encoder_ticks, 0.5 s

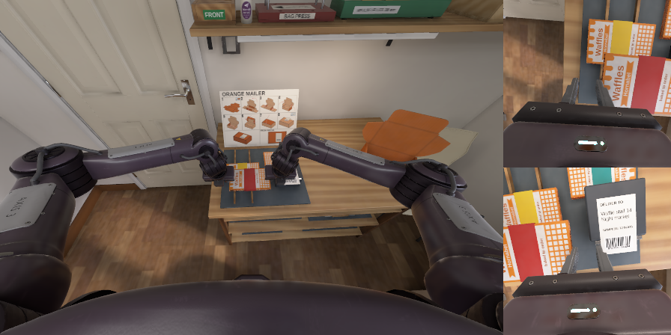R joints 67 32 -81 93 -75 -36 142, 537 -108 114, 33 -1 -94, 1 -100 2, 33. L joints 77 34 -95 96 -69 -30 150, 531 121 114, 34 2 -94, 4 -100 -1, 33. Torso joints 803. Base. Head 0 52. Camera 134 -2 707, 62 0 -79, 0 -100 0
2813,2410,1122,3102,1193,1636,3667,33,2922,2437,968,3146,1259,1703,3755,33,803,0,0,2048,2047,2635

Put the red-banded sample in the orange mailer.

2812,2409,1124,3105,1198,1641,3666,35,2922,2434,971,3145,1263,1707,3750,35,803,0,0,2048,2047,2635
